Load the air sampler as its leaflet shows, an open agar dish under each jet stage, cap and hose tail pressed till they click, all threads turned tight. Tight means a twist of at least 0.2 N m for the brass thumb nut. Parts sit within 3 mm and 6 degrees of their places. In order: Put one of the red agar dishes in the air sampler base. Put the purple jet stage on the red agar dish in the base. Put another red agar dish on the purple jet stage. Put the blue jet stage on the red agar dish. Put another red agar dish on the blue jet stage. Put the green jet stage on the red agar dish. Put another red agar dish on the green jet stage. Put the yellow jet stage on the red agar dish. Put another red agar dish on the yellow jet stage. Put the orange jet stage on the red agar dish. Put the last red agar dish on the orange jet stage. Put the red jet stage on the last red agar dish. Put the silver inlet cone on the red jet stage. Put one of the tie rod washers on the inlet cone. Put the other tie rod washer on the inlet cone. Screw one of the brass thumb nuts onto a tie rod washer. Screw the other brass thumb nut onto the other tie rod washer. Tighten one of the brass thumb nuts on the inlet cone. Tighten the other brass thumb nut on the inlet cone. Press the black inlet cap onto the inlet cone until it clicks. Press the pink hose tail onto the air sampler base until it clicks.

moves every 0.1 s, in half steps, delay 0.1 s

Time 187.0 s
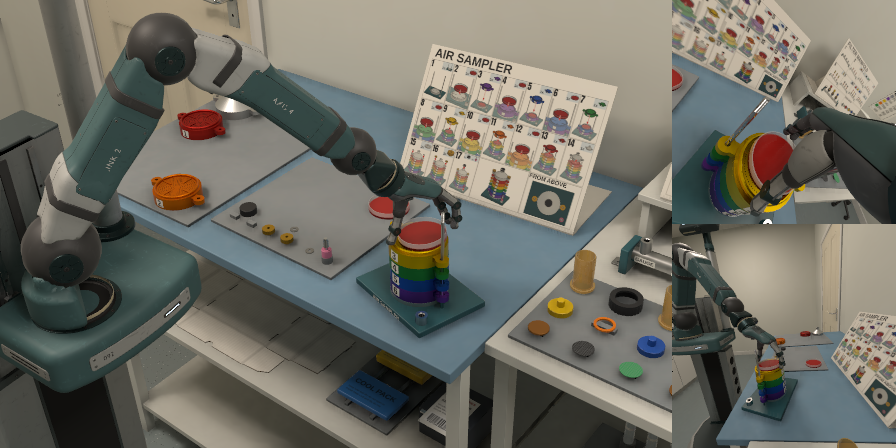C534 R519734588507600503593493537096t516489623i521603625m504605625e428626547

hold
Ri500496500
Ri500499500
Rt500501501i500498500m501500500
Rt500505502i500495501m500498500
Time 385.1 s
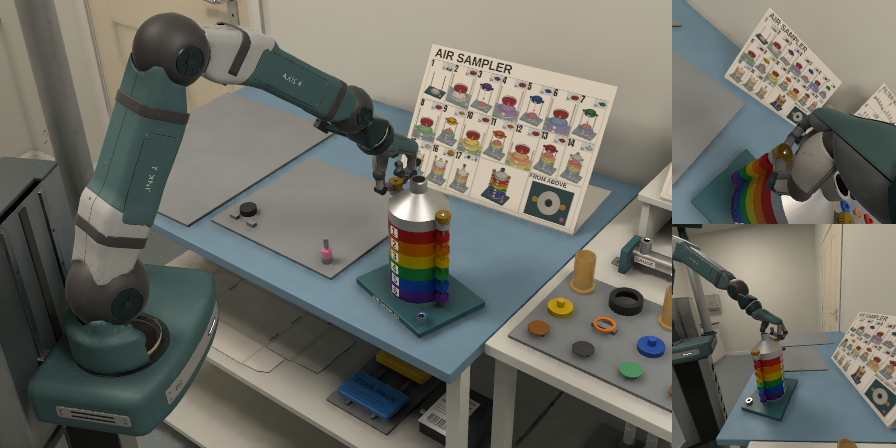C534 R509721601501600499574500567011t517528606i517565608m506544563e434620531

R499500502485472486500i500504499
R498500501485470484500
R500498500486470481500m500500504
R500498500488472483500m500500506
R498500501493482490500m500499507
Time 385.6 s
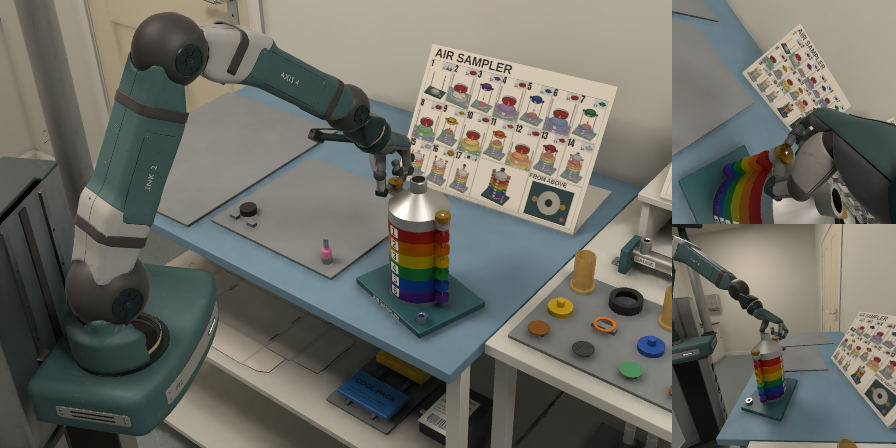C534 R510721601517598489555500584018t517524606i517570607m506544566e434620531

Rm500500506
Rm500500504
Rt500506500i500494500m500501503
Rt500508500i500497500
Rt501510497i502490496m500500499
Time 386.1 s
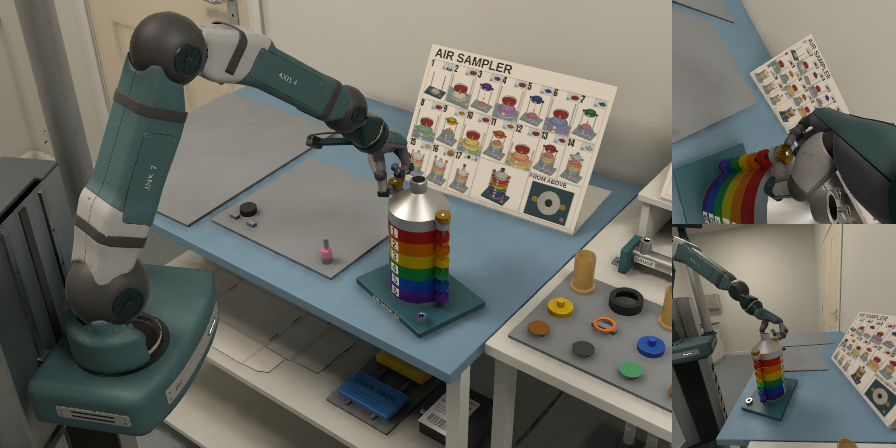C534 R510721601520597488550500586014t517526606i517567608m506544574e433620531

Rt500504500i500501500m500500501
Rt500506497i501491496m500500499
Rt501515493i503482491m500500497
Rt503522487i505476485
Ri505478486m500500497
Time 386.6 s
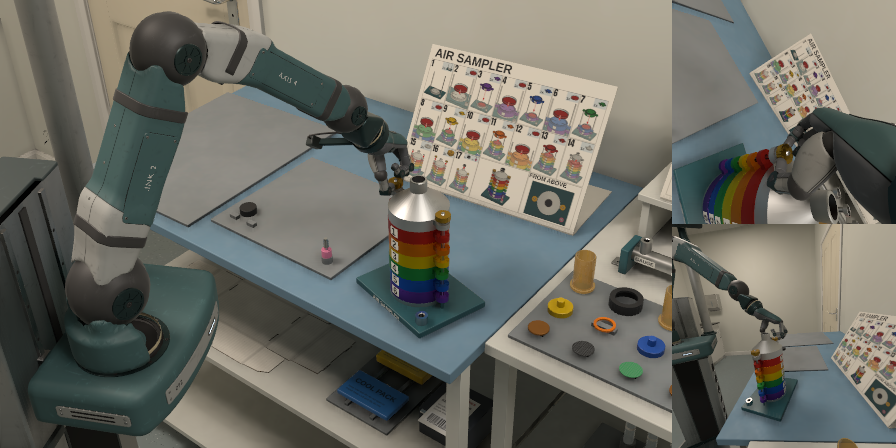C534 R510721601520597488551500586008t518531605i518564606m506544571e433620531

R500498500500502500500t503524487i505476486m500500497
R500498500504510505500m500500497
R500498500508518512500m500500497
R500500500510524514500m500500497
R501500498510524514500
R501500498510524514500t504525485m500500497
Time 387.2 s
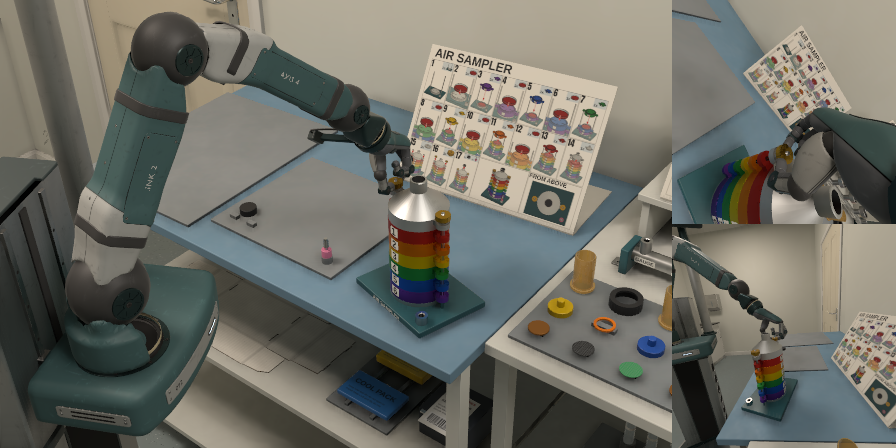C534 R509721601511599492561500579008t516530606i518563607m506544566e434620531

R501500498510524514500
R501500498512526513500
R501500498514526512500m500501498
R501498498514524510500
R501500498514524510500
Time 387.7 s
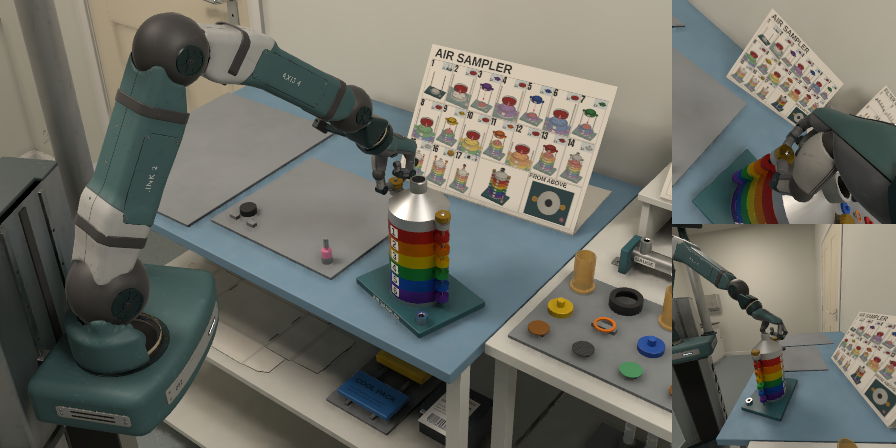C534 R509721602498600502577500564008t514531606i518563607m506544563e434620531

R501500498514524510500
R503500495516524510500
R503500495516524510500
R501500496515524508500t506519490i503481490
R501500498510514505500t502507497i501493497
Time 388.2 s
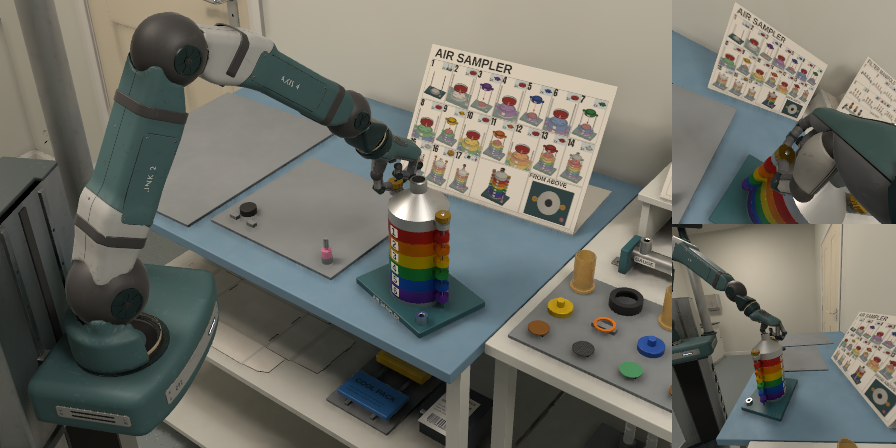C534 R508721602492598516589500546008t513531606i519563607m506545562e434620530

Rt500499500i500501500
Rt500496501i500502500
Rt500494500i500503499
R501500498t502493501i499505499m500499505
Rt503495500i498505500m500499506
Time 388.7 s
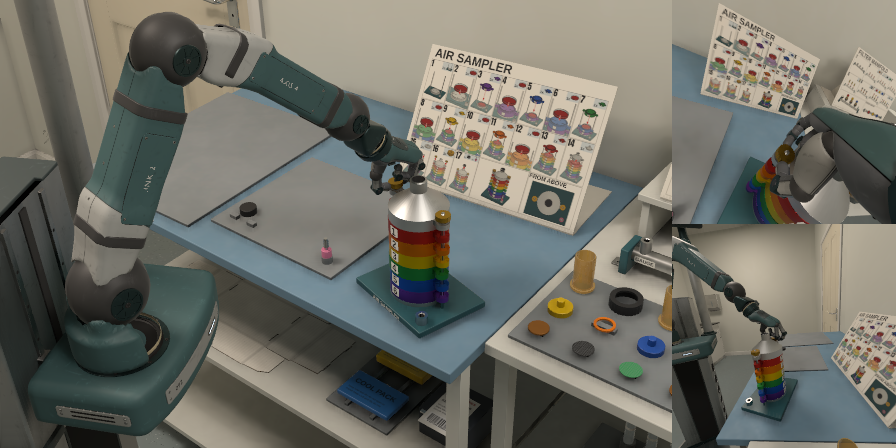C534 R509721602491598519591500542015t513526606i519567607m506545562e434620529

Rt503498500i499502500m500501507
Rt502500499m500500506
Rm500500505
Rt501501500m500499504
hold
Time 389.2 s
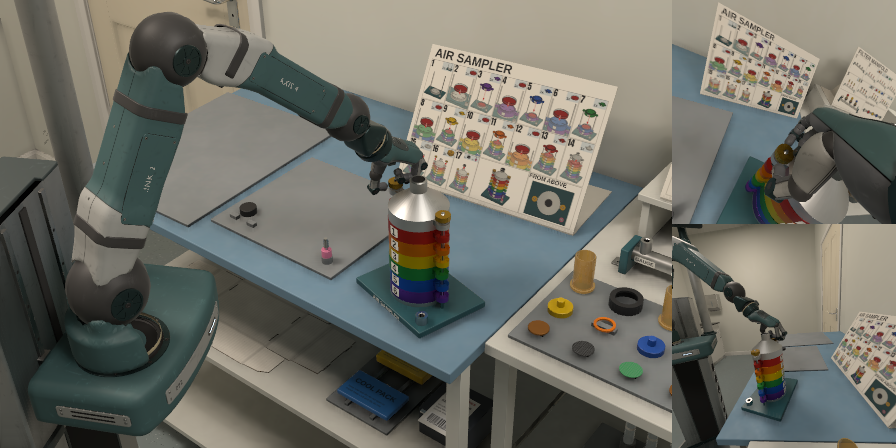C534 R509721602491598519591500542019t516523606i517570607m506544572e434620529

hold
R502500499493490496500
R502500499485480492500
R501500502483474491500
R499500502484472488500
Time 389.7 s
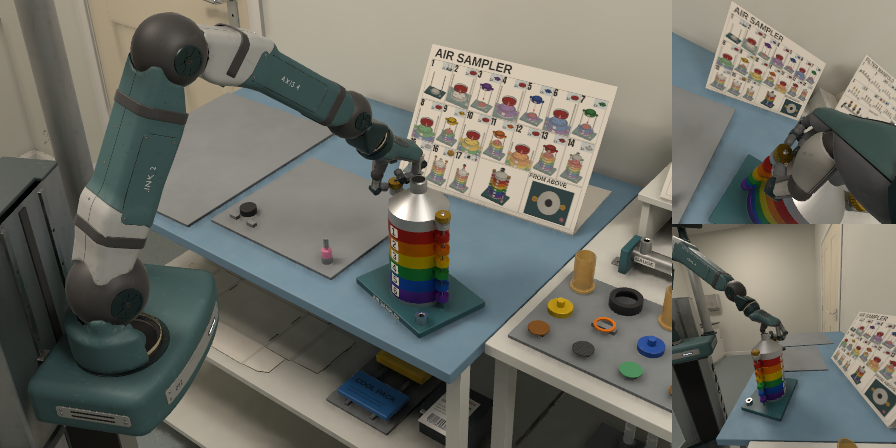C534 R509721601494599510585500552018t517524607i517570607m506543574e434620530

R498498501484472488500
R500498500484472488500
R500500500485472486500
R500500500485472486500
R500498500487472485500
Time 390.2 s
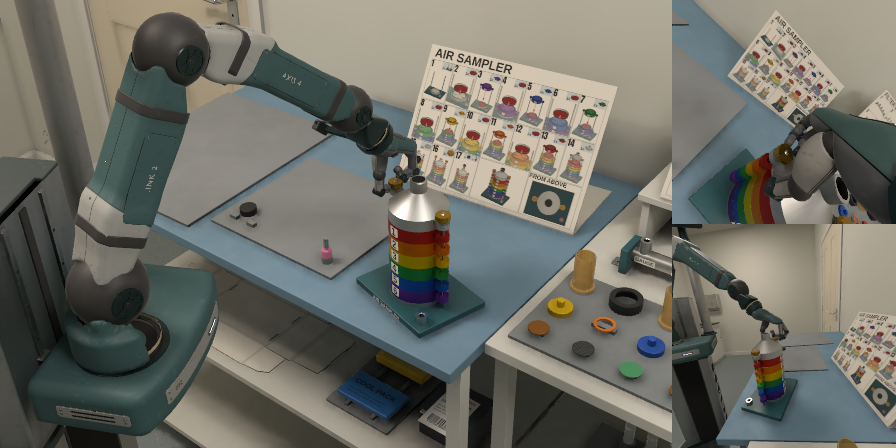C534 R509721601505600496569500572018t517524607i517570607m506543574e434620531

R501498502487472485500
R499500502488472483500
R498500501489474485500
R498500499493484490500
hold
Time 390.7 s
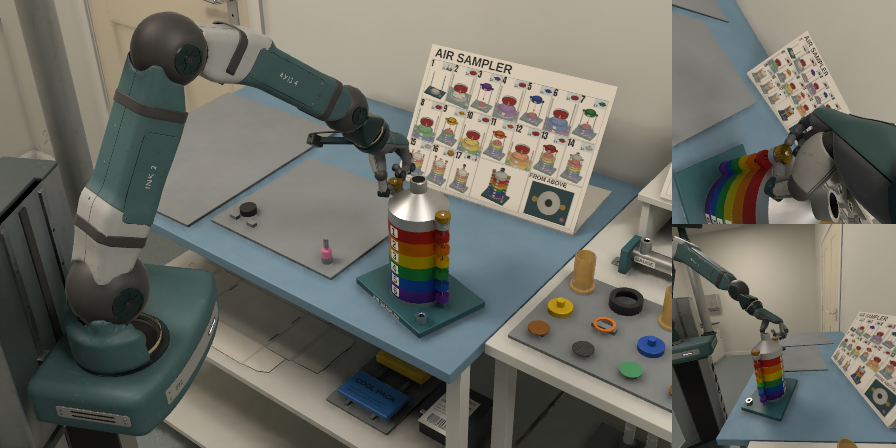C534 R510721601520597488551500586018t517524607i517570607m506543574e433620531

hold
R500500500500500500500t500506500i500495501
Rt501508500i500497500
Rt501510496i501490496m500500498
Rt500501500i500495500m500500501
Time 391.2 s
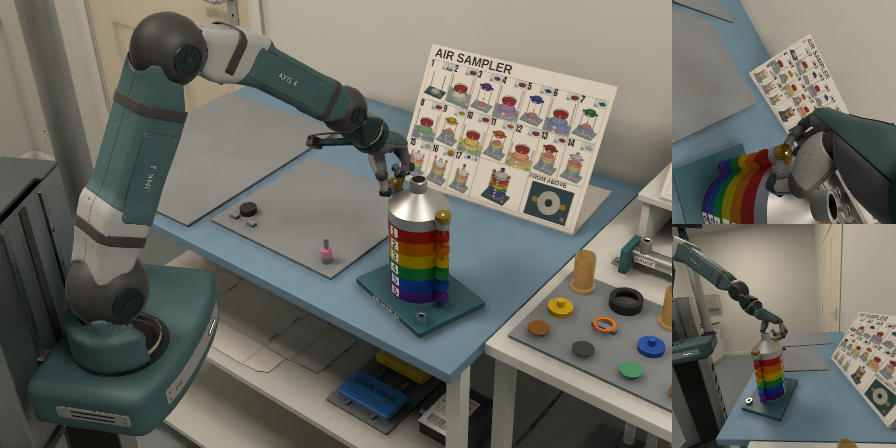C534 R510721601520597488551500586011t517529606i517566607m506543573e433620531

Rt500501498i501495498m499500500
Rt501512495i502486494m500500498
Rt503523488i505479486
Rt503523487i505478486m500500497
Rt504525486i505476486m500500497
Rt504525487i505477487m500500497
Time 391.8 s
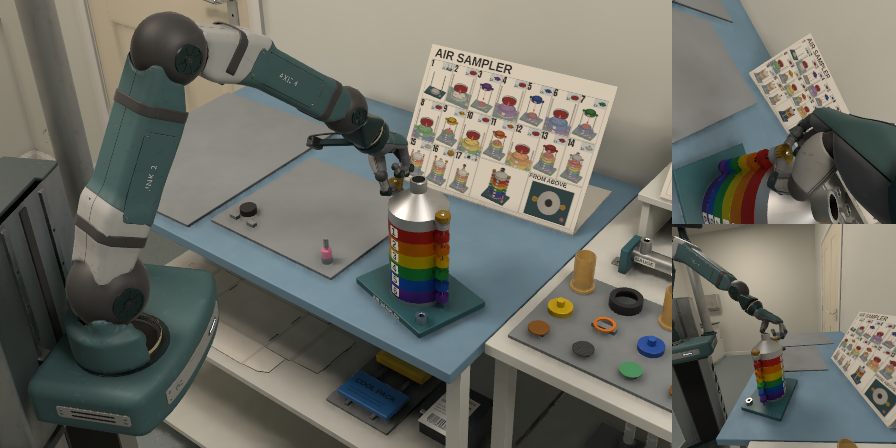C534 R510721601520597488551500586008t517530605i518563606m506543570e434620531

R500498500501502502500m500500497
R500498500504510507500i505477486m500500497
R502498499508518512500
R501500498510524514500t504525485m500500497
R501500498510524514500
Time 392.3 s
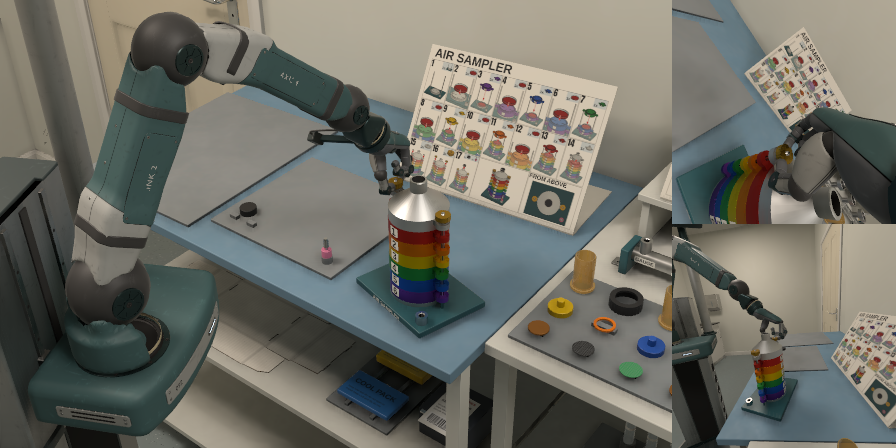C534 R509721601512599491560500580008t516530606i518563607m506544566e434620531

R501500498510526514500
R501498498512526513500t506525485m500501498
R503498497512526513500
R503500497512526513500
R503500497514524510500
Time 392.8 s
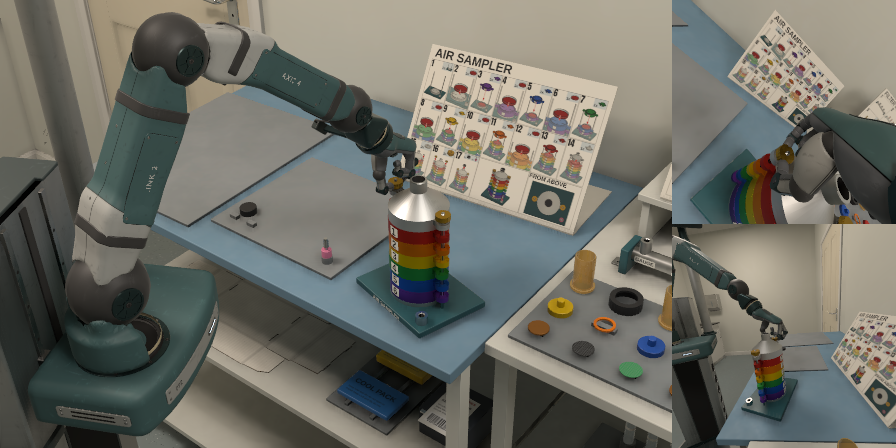C534 R509721601499600501576500565008t514530606i518563607m506545563e434620531

R503500497514524510500
R503500497514524510500
R503500497516526510500
R503500495515526508500
R501500496515522508500t507520490i504482490
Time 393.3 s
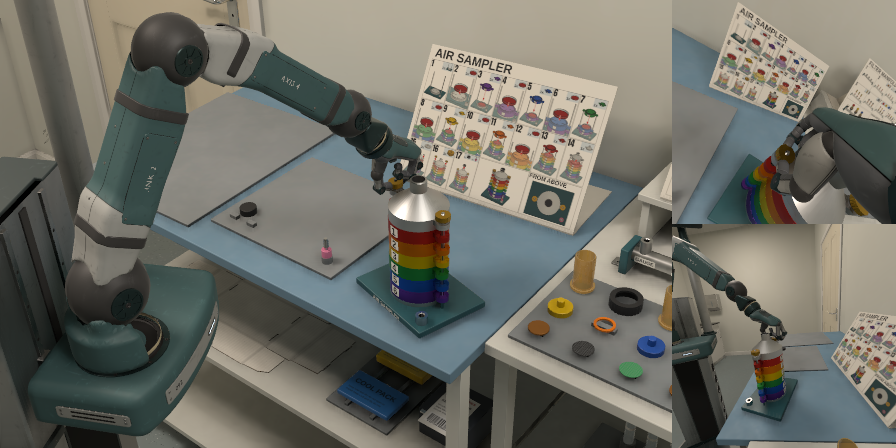C534 R509721602492599515588500547008t513531606i518563607m506545563e434620530

R501500498510514505500t502507497i501493497
Rt500499500i500501500
Rt500496500i500502500
R503500497t500494501i500503499
Rt502494500i500504499m500499505
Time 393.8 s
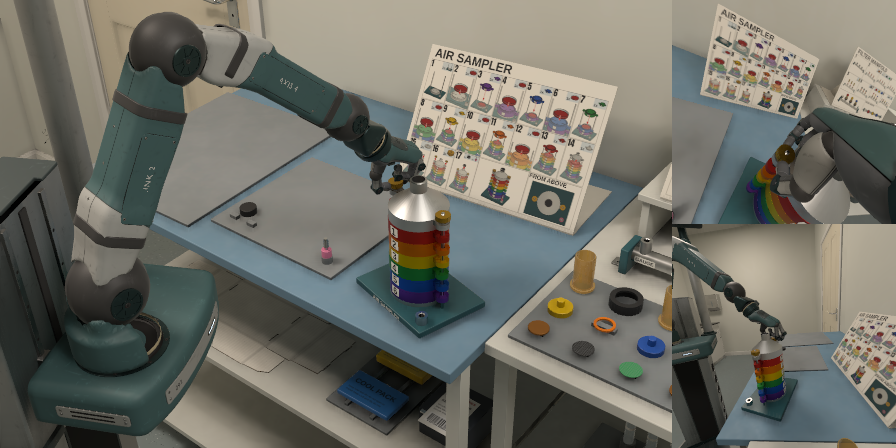C534 R509721602491598520591500541014t513527606i518567608m506545563e434620529

Rt503496500i499505500m500498507
Rt503499500i500502501m500499509
Rt502500500m500500506
Ri500499500m500501504
hold
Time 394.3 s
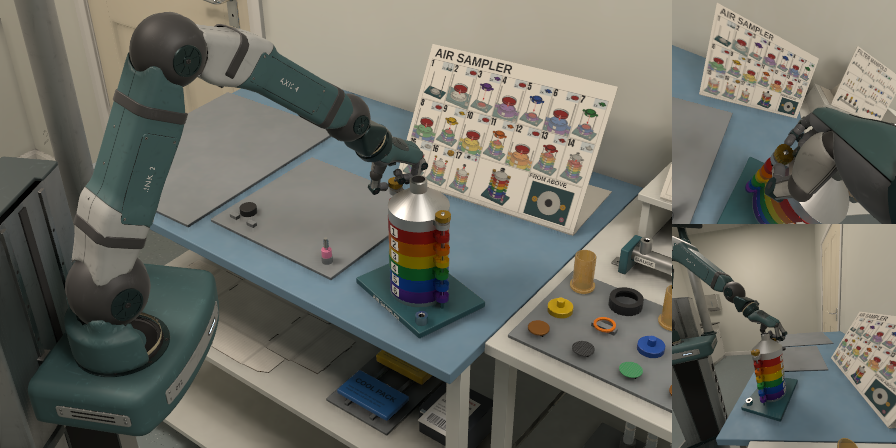C534 R509721602491598520591500541018t516523607i517570608m506543573e434620529

hold
R500500500493490496500m500500501
R498500501485478492500
R499500502483472491500
R499500502482472489500
R500500500484472488500
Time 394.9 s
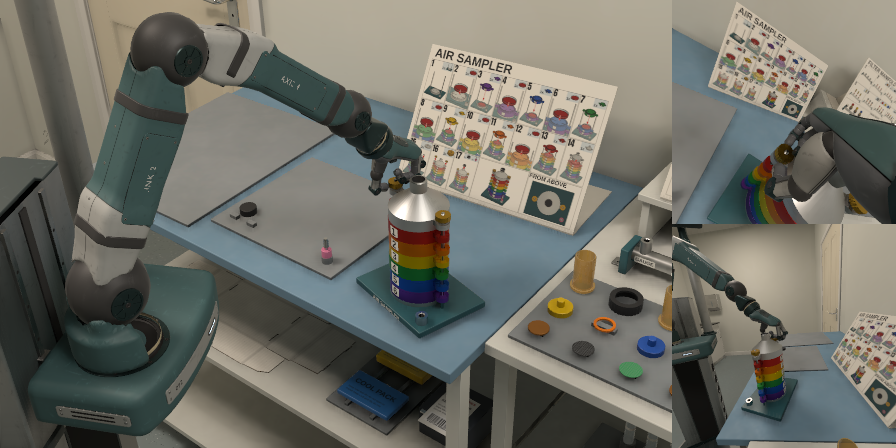C534 R509721602494599509584500555018t517524607i517570608m506543574e434620530

R500498500484472488500
R500498500485472486500
R500500500485472486500
R498500501487472485500
R498498501487472485500
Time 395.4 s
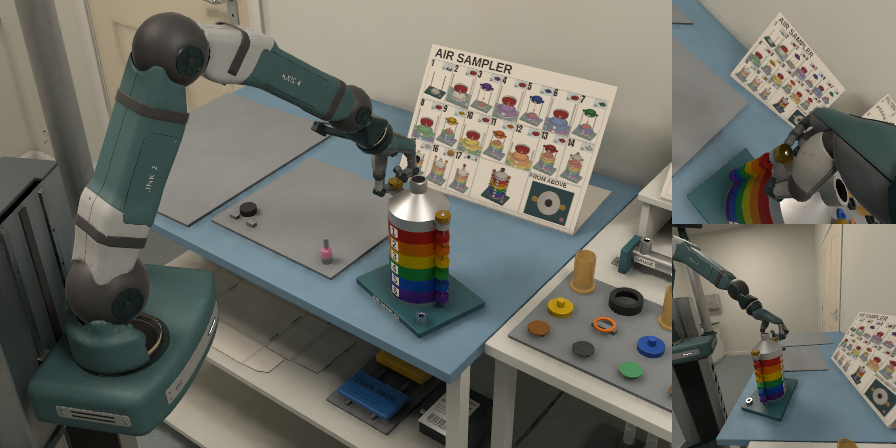C534 R509721601506600494567500574018t517524607i517570608m506544574e434620531

R500498500487472483500
R500500500488474483500
R498500501493484490500
hold
hold
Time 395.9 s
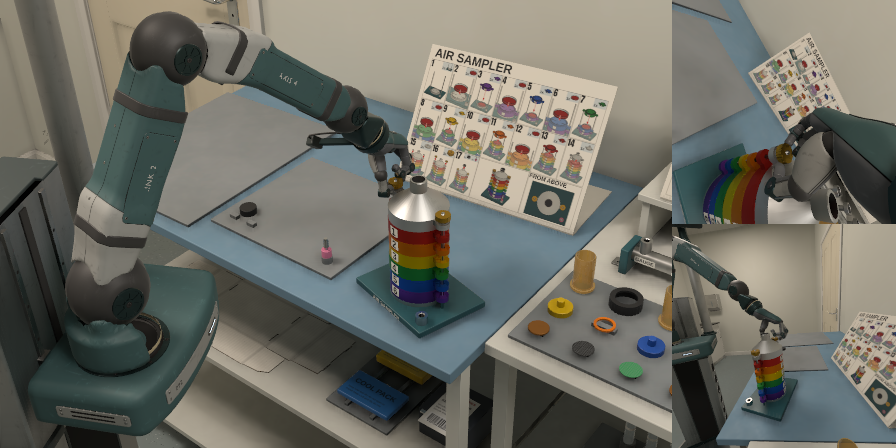C534 R510721601520597488551500586018t517524607i517570608m506544574e433620531

R500500500500500500500t501506500i501494500
Rt501508500i500497500
Rt501511496i501490496m500500498
R500500500t500503500i500499500m500500501
Rt501507497i502489496m500500499
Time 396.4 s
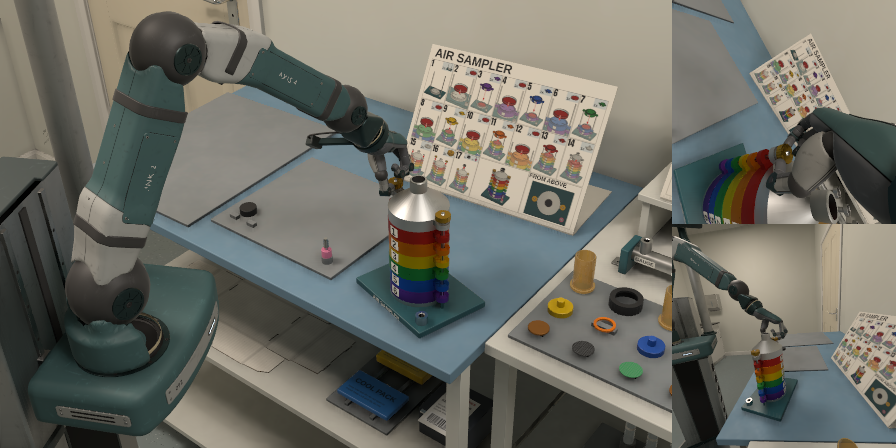C534 R510721601520597488551500586011t517529606i517566607m506543574e433620531

Rt502516492i504481490m500500497
Rt503523487i505477485
Ri505478486m500500497
R502498499502502499500t502525487i505476486m500500497
R502498499504510505500t502522489i505478488m500500497
R502498499508518512500t502524487i505476486m500500497
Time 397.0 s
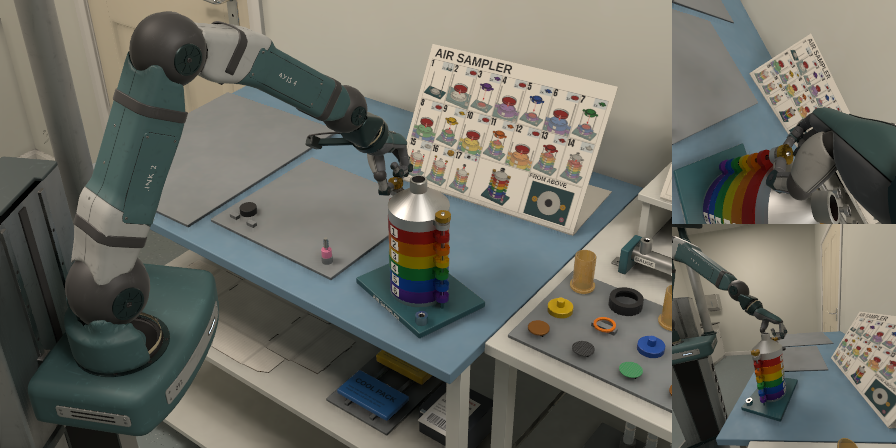C534 R509721601520597489551500586008t519531606i518563607m506544569e433620531

R502500499511524515500t502524486i505476485m500500497
R501500498511526515500m500500497
R503500497511526515500m500500497
R503500497512526513500
R503500495514526512500
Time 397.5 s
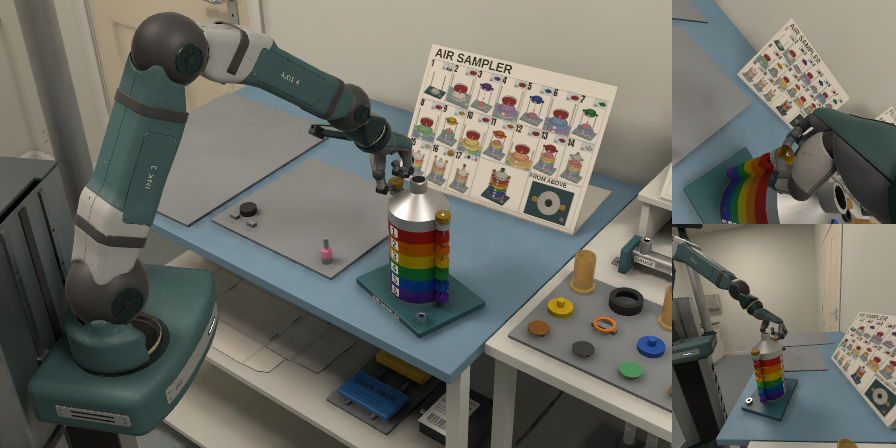C534 R509721602505600495568500573008t517530606i519562607m506544564e434620531

R503500495514526512500t504525485m500501499
R503500495514526512500
R503500495514526512500
R503500495514526510500
R505500494516526510500
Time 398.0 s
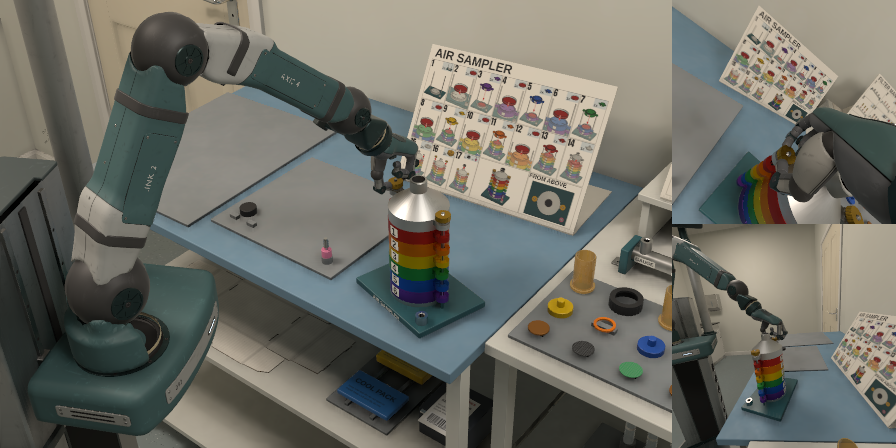C534 R508721602495600507582500557008t514531606i519563607m506545563e434620530

R504500493516526510500
R504500493516524510500t506519491i503482490
R504500493510516505500t502507497i501493497
R502500493505508503500t500499500i501500500
R502500493t500497500i501502500
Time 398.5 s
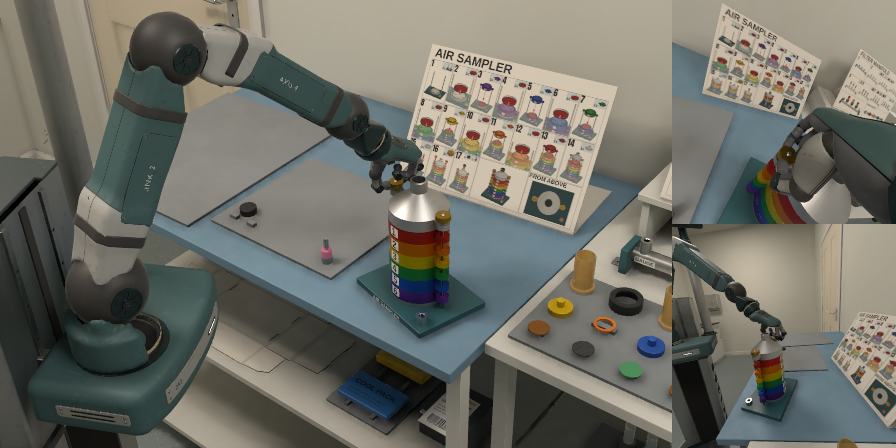C534 R508721602491598519591500542009t514530607i518564608m506545563e434620530

Rt499495499i500503499
Rt500493500i498505499m500499505
Rt502494500i498505500m500500506
R498500501t502498500i498503500m500500506
Rt502501500m500500506
